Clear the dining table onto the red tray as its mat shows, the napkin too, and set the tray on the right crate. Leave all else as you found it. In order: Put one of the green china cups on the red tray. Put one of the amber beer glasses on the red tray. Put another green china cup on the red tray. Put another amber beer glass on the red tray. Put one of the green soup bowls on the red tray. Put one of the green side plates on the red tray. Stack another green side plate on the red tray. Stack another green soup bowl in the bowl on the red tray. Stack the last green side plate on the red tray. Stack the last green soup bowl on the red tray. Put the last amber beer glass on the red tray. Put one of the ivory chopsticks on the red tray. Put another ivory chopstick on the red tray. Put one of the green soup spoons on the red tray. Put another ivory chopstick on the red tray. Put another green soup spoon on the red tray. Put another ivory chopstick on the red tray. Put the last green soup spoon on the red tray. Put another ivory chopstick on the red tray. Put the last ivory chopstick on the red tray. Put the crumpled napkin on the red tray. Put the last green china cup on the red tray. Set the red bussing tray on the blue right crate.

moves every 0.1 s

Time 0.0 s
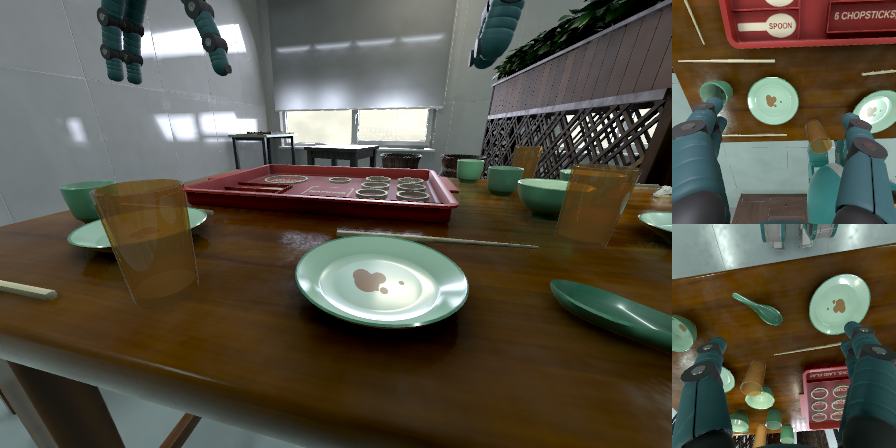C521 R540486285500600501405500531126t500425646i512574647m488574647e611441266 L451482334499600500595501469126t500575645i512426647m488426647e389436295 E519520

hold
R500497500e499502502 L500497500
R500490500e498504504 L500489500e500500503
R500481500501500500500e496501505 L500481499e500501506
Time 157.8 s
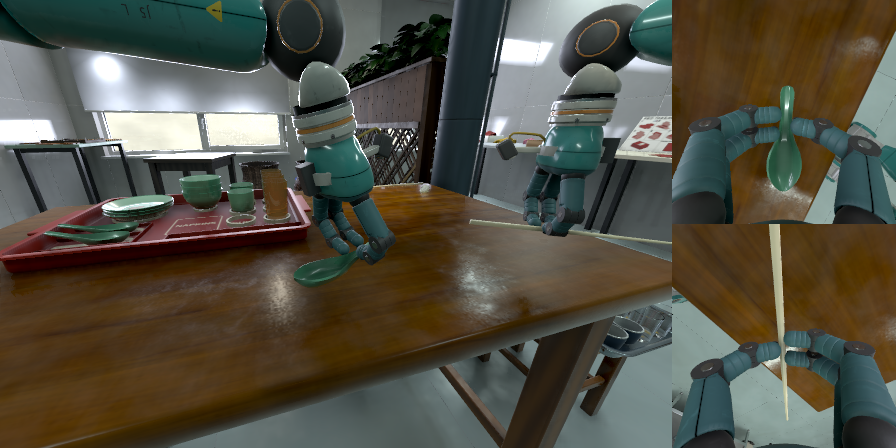C521 R578534336500600500533500594002t500488629i512508630m488508630e621476275 L505537322521596517562500421009t500515629i512489630m488489630e420471299 E500521

L473497503499465500500
R498500500 L473497504499465500500
R487499500500498500500 L474497504500464500500
R473496500500495500500 L474497504500464500500
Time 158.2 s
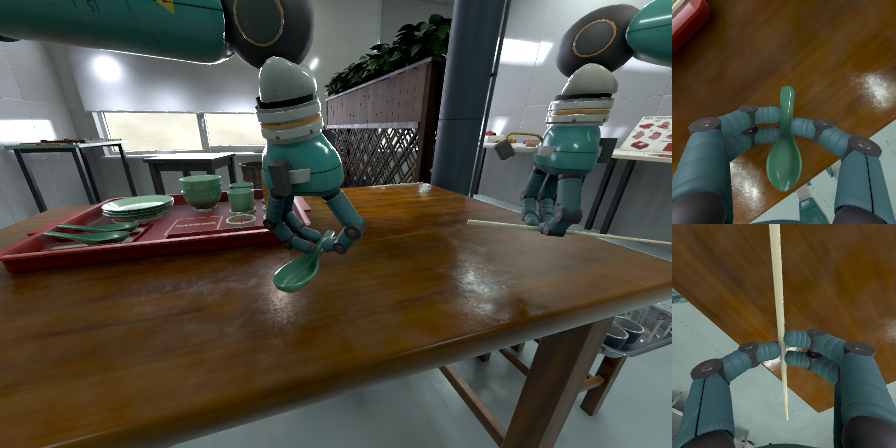C521 R575534336500600500532500595002t500488629i512508630m488508630e620476276 L493536323510596526593500464009t500515629i512489630m488489630e414470297 E500521

R459494500500493500500 L473497505499465500500e492496497
R449493499500492500500 L473498505499465501500e494496498
R445493499500491500500 L473498505500465501500e495498498
R445493500500491500500t500502500i500497499m500497499 L474497504500465500500e495499498
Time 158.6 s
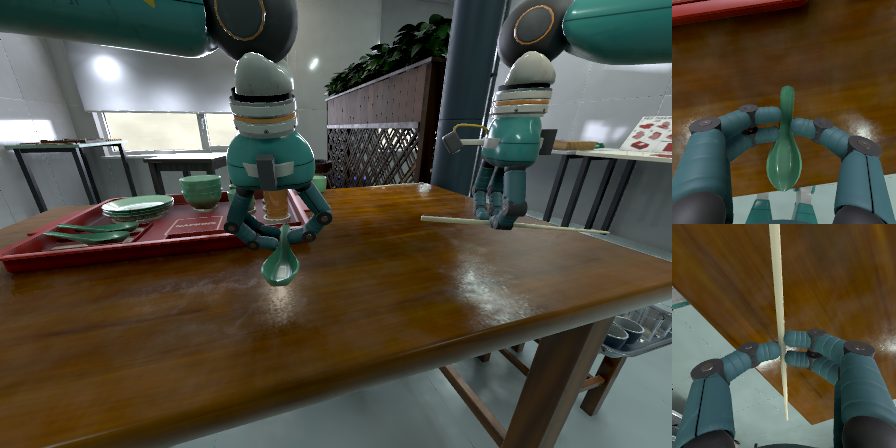C521 R555531336501600500521500598002t500488629i512508630m488508630e610478285 L481535325495596527599500516009t500515629i512489630m488489630e411469296 E500521

R445492500500491501500 L474497504500465500500
R445493499500492501500 L473498505500464500500
R446493499500492500500e461497521 L473497505499464500500
R449493499500492500500 L473497505499465500500
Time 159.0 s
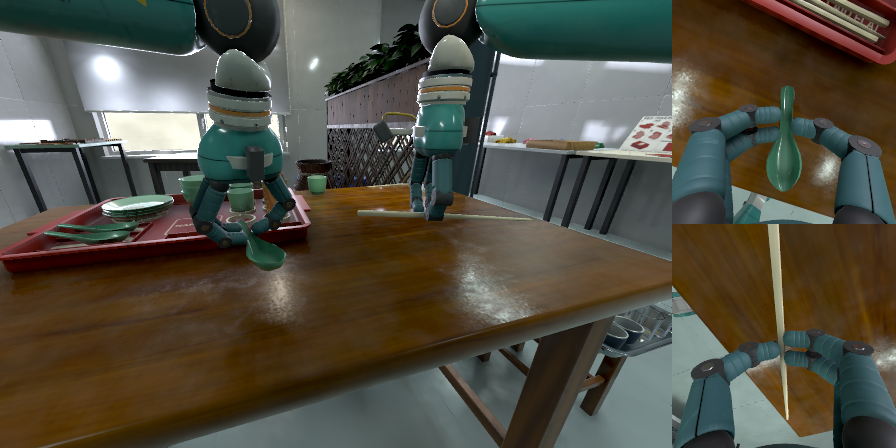C521 R531527335500600500508500600002t500488630i512507630m488507630e593478295 L469533327482596521576500565009t500515629i512489630m488489630e408469295 E500521

R458494500500493500500 L473497505500465501500
R470496500500495501500 L473497506500465501500
R485498500500497501500 L473497506500465500500
R496499500 L474498505500466500500
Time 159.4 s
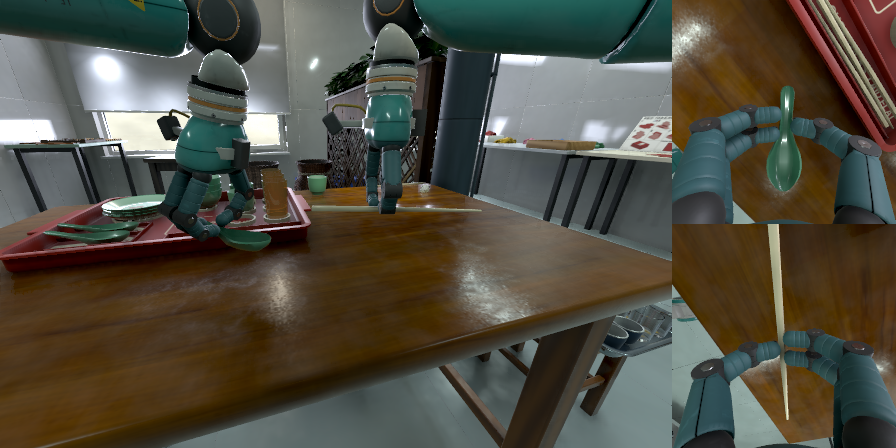C521 R517525335500600500500500600002t500488630i512507630m488507630e582478299 L456532329474596509532500595009t500515629i512489630m488489630e405470293 E500521

L478498504500472500500
L483498503500479500500
L490499502500489500500
hold
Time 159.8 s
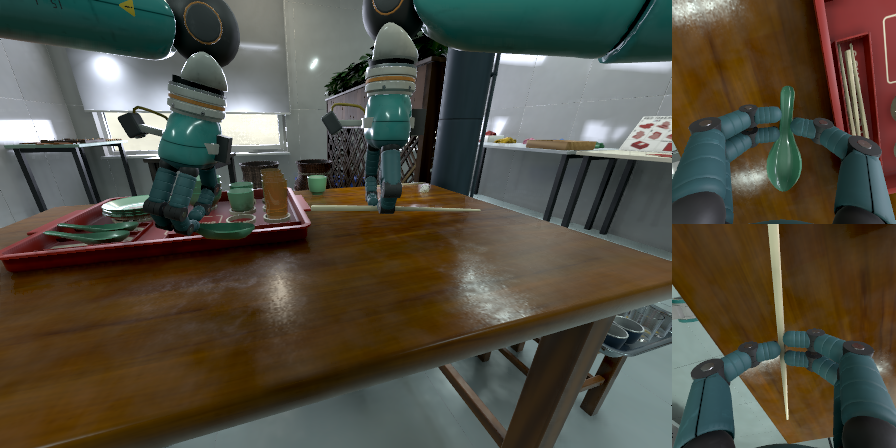C521 R517525335500600500500500600002t500488630i512507630m488507630e582478299 L449531330472596500500500600009t500515629i512489630m488489630e402470291 E500521

L500500500500500500500
Rt500504498 Lt500496498m500502500
B501500501
B506504507
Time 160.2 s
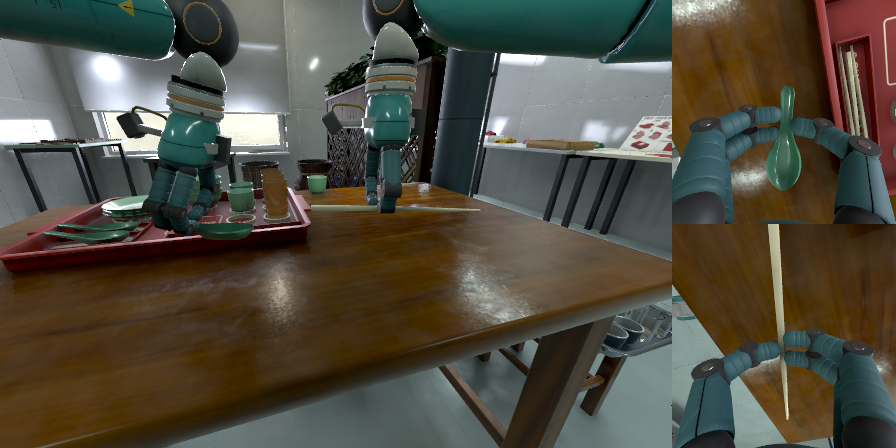C521 R517525335500600500500500600002t500488630i512507630m488507630e582478299 L449531330472596500500500600009t500515629i512489630m488488630e402470291 E500521

B515512519
R498501501500500499500 L498501502 B526520532
B535526542
B540531549
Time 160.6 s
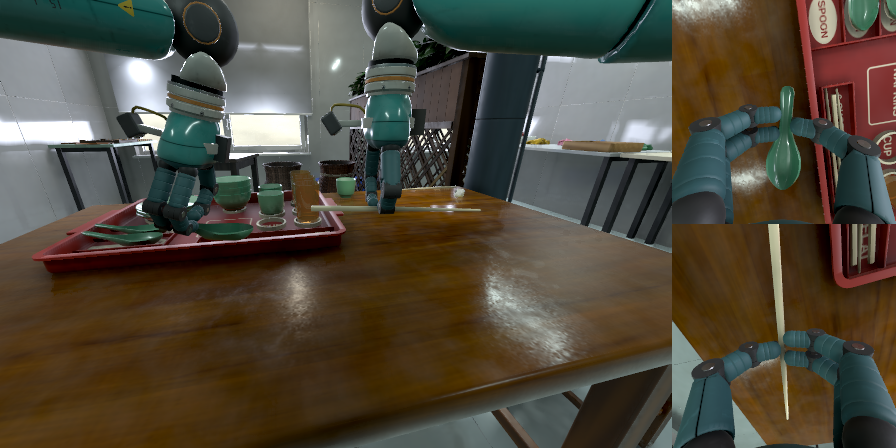C521 R517525335500600500500500600002t500488630i512507630m488507630e582478300 L449531330472596500500500600009t500515629i512489630m488488631e402470291 E500521

B542533552
B541532551
B537529546
B530524538
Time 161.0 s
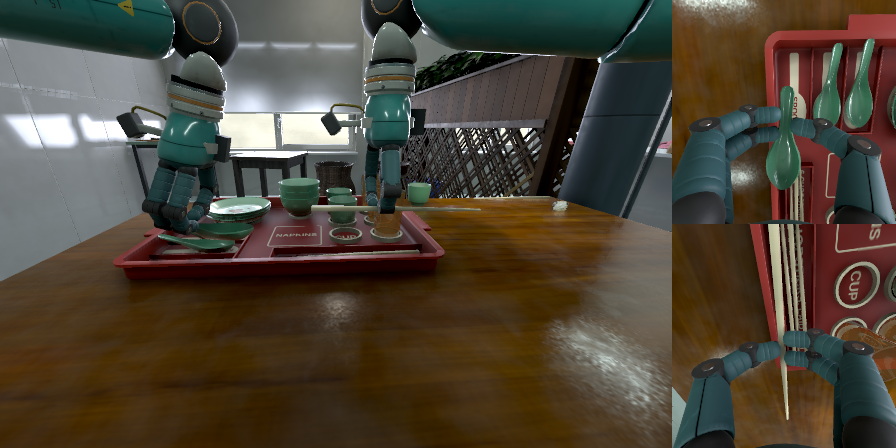C521 R517525335500600500500500600002t500488630i512507630m488507630e582478299 L449532330473596500500500600009t500515629i512489630m488488631e402470291 E500521

B521517527
B511508514
hold
hold
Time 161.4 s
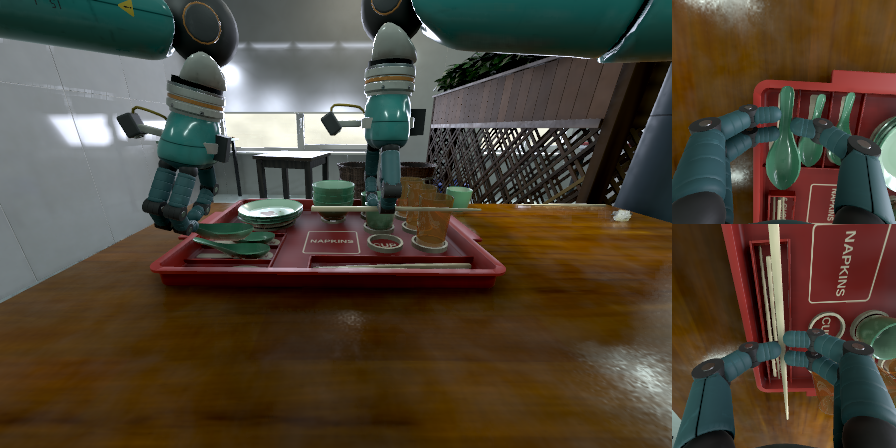C521 R517525335501600500500500600002t500488630i512507630m488507630e582478299 L449532330473596500500500600009t500515629i512489630m488488631e402470291 E500521

hold
hold
hold
hold
